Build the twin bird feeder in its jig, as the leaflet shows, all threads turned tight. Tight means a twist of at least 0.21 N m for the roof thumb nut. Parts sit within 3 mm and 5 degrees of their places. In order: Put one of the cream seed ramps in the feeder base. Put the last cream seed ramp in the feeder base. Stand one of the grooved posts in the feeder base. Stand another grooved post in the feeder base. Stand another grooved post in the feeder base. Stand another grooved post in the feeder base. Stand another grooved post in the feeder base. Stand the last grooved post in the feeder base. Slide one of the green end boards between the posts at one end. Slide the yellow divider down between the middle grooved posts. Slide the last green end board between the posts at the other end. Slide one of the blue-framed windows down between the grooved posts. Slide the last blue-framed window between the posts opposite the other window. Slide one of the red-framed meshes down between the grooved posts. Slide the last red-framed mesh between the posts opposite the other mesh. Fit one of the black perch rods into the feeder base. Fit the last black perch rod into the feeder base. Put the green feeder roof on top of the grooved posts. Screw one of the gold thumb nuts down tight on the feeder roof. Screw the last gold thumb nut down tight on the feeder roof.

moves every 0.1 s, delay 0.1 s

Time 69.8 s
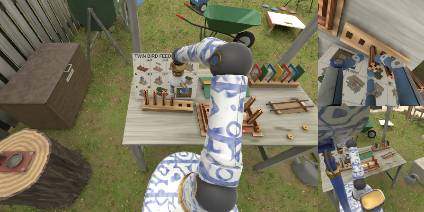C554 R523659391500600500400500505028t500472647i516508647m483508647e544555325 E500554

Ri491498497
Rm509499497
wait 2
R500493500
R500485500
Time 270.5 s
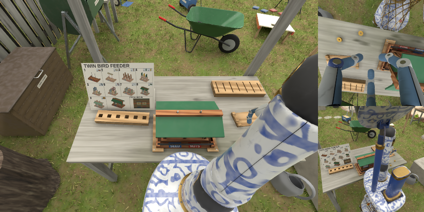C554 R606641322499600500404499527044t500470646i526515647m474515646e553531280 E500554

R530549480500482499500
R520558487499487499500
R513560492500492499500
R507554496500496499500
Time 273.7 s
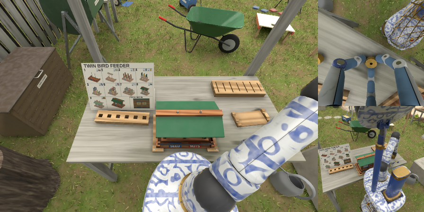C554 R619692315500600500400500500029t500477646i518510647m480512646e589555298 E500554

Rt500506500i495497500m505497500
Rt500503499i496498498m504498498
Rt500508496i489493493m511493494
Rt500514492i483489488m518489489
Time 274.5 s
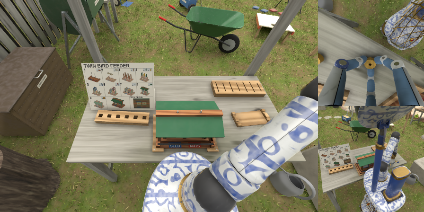C554 R619692315500600500400500500021t500481646i513509646m483510646e589555298 E500554

hold
R500493500
R500484500
R499471500
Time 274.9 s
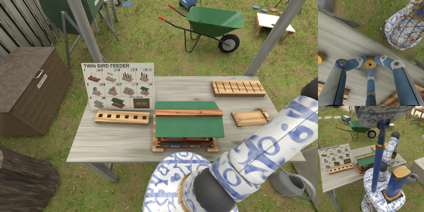C554 R619690315500600500400500500021t500481646i514509646m483510646e589555298 E500554

R498458501
R496447503500498500500
R493441505500496501500
R488439507499494501500
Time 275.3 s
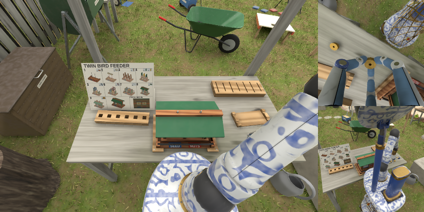C554 R617670316501600501400501497021t500481646i514509646m483510646e578544292 E500554

R483439510499492501500i485488490
R475444516500488501500
R467452522500483501500
R458464527500479500500
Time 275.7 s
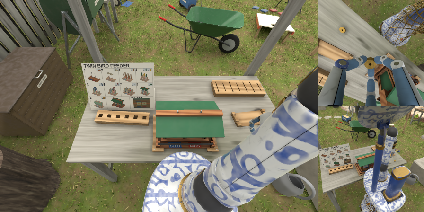C554 R608645322500600501402500482021t500481646i514508646m483510646e561533281 E500554

R451475531500475501500
R447482531500473501500
R445486529500472501500
R442488526500472501500
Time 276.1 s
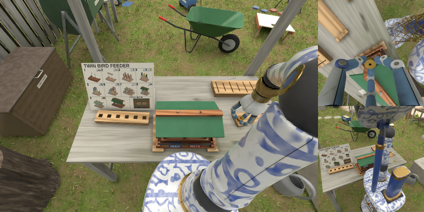C554 R586634334501600500415501447021t500481646i514508646m483510646e549529276 E500554

R440488523500472501500
R438487519500472501500
R438487515500472501500
R437488511501472501500
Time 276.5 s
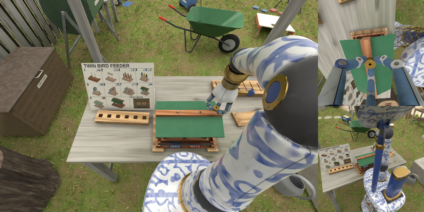C554 R560628343501600500445501416021t500481646i514508646m483510646e542528274 E500554

R437488508501472501500
R441488504500474501500
R447490501500478502500i485487490
R458494499500483502500
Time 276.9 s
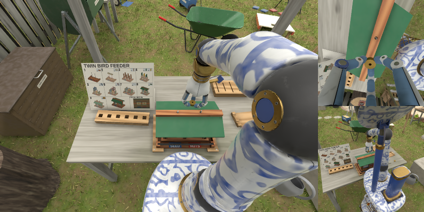C554 R534623346501600501482501402021t500481646i514508646m483510646e538528271 E500554

R470498498500487501500
R483506500500493501500
R493513501
R498514500500499501500
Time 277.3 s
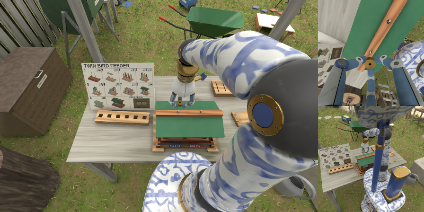C554 R523624345500600501498501400021t500480646i514508646m484510646e536528271 E500554

R500511499
R500506500
hold
hold
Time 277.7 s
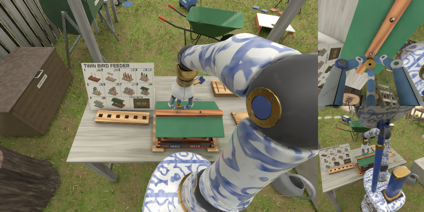C554 R522628345499600501499501400021t500480646i514508646m484510646e537528274 E500554

hold
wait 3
R500504499
R500509499
R501512500501501500500
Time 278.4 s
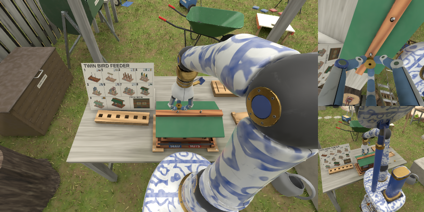C554 R522630345499600501499501400021t500480646i514508646m484510646e537528274 E500554

R501512500i485489491m516489491
R500509499
R500507499
R500506500
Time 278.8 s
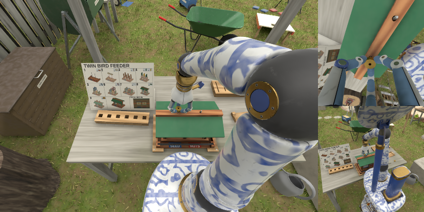C554 R523635345499600502498502400021t500480646i514508646m483509646e538528276 E500554

R500505500
R500505500
R500505500
R500504500
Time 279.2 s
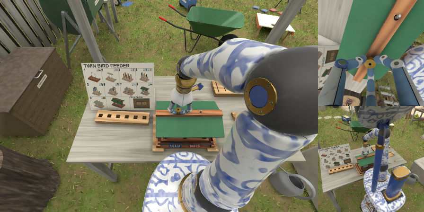C554 R523637345499600502498502400021t500480646i514508646m483509646e538529278 E500554

R500501500
hold
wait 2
R500500500500507500500i486488491m515490491
R500500500500517500500
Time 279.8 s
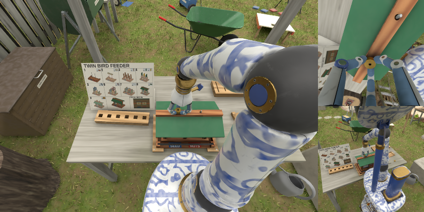C554 R522638345499600502498502400021t500480646i514508646m483509646e538529278 E500554

R500500500500530500500t500514493i487489492m514490492
R499500500500541501500
R499500500500548501500i487490492
R499500500500552500500t500514494m513490493
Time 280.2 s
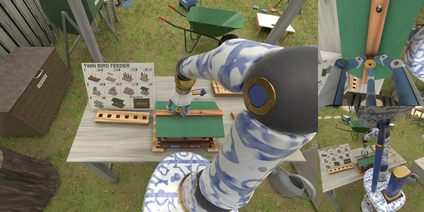C554 R522638345499600502456502410021t500480646i515507646m484509646e538529278 E500554

R499500500500553500500
R499500500500553501500
R499500501500554501500
R499500501499554500500
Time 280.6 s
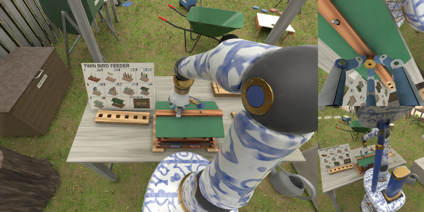C554 R522638345501600502405502469021t500480646i515507646m483509646e537529278 E500554

R499500501499554500500
R500500501500554501500
R500499501501553501500
R500499501500554500500
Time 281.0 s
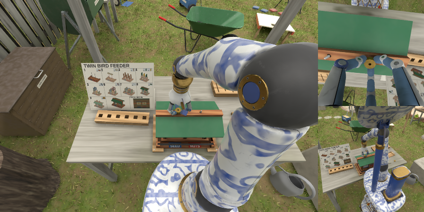C554 R522638345502600500413502550021t500480646i515507646m483509646e537529280 E500554

R500500501500554500500
R500499501500553501500
R501499500500553501500
R501499500500554500500
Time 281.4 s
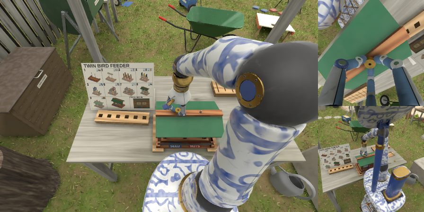C554 R522638346502600499477502597021t500480646i515507646m483509646e536529281 E500554

R501499500500554500500
R501499500500554501500
R501499500500554501500
R501499500500553500500
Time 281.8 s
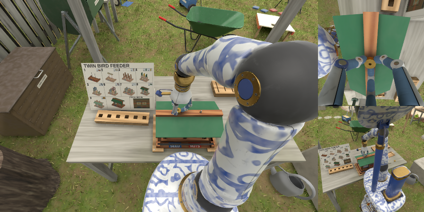C554 R522638346500600498557502582021t500480646i515507646m483509646e536529281 E500554

R501499500500553500500
R501499499500554500500
R501499499500554500500
R500499499500553500500
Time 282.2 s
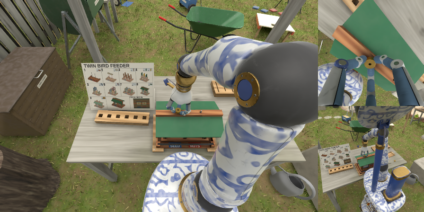C554 R523638346498600498599502514021t500480646i515507646m483509646e536529281 E500554

R500499499500553500500
R500499499500553500500
R500499499500546500500
R500499499500538500500m512489492
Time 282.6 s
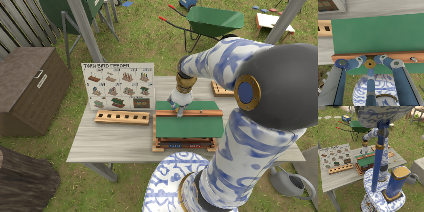C554 R523638345498600500578502438021t500480646i515507646m484510646e536529279 E500554

R500499500500526500500
R500499500500515500500
R500499500500507500500
hold
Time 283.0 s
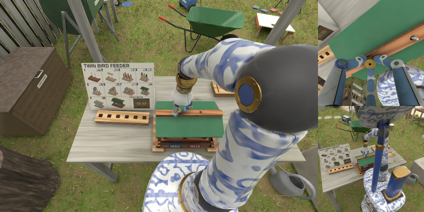C554 R523638345498600501546502411021t500480646i515507646m483509646e535529279 E500554

hold
Rt500511496i490493495m509492495
R500499500500498500500t500504499i497498499m503497499
R500499500500492500500t500499500i501500500m499500500
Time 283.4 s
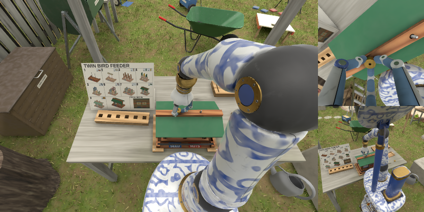C554 R523638345498600501545502411022t500480647i515508646m483509646e535529278 E500554

R500499500501483500500i501500500m499501500
R500499500501470499500t500498499i502500499m499501499
R500500500500458499500t500498499i502500499m499501499
R499500500500451499500t500495500i506503500m496502500
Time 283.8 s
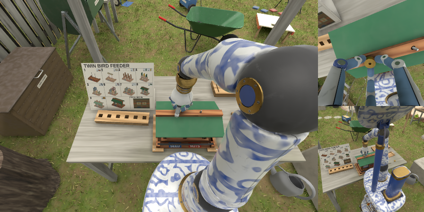C554 R523637345498600501573502432026t500477646i517509646m482510646e535529278 E500554

R499500500501448499500t500495500i506504500m496503500
R500500500501446499500t500497501m497502501
R500500500501446499500i502502500
R500500500500447499500t500501500
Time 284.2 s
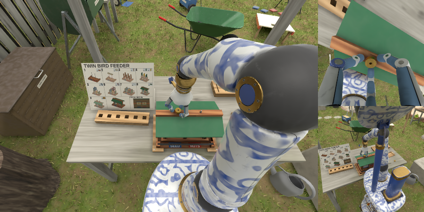C554 R522637345499600501600501506037t500473647i523512646m478512646e536529279 E500554

R500499500500447499500
R500500500500446500500m500501500
R500500500500446500500
R500500500501447499500
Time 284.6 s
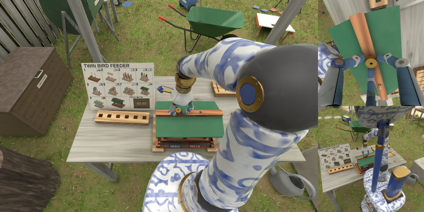C554 R522638345499600500564501577037t500473647i523513646m478513647e536529279 E500554

R499499501501447499500
R499499500500446499500
R500500500500446499500
R501500500500447500500
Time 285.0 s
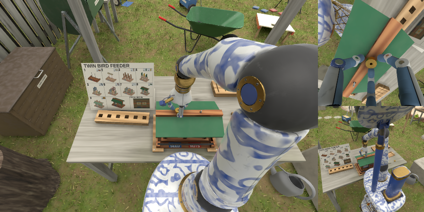C554 R522637345500600500486500599037t500473647i523513646m477514647e536529279 E500554

R500500500500447500500
R500500501500447499500
R500500501500447499500
R499500500500446499500
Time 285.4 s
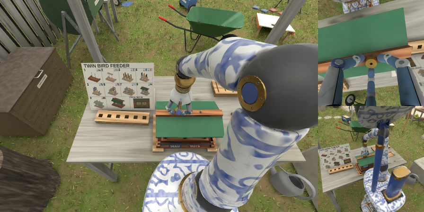C554 R522637345500600500418500558037t500473647i523513646m477514647e537529279 E500554

R500500499500446499500
R500500499500447500500
R500499500500447500500
R500499500500446500500
